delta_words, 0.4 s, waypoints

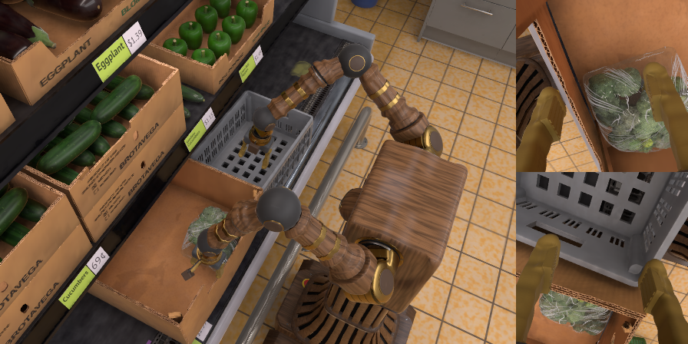R 38 1232 942, -12 99 7, 89 14 -44, 70. L -96 1302 589, -10 99 13, -89 -15 43, 70. Camera 1493, 3 81 58, 100 -4 0

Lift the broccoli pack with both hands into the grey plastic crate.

R left 92 down 16 near 108 tipaway 6 cw 1 tipright 2 L left 44 down 8 away 26 tipaway 6 tipright 2
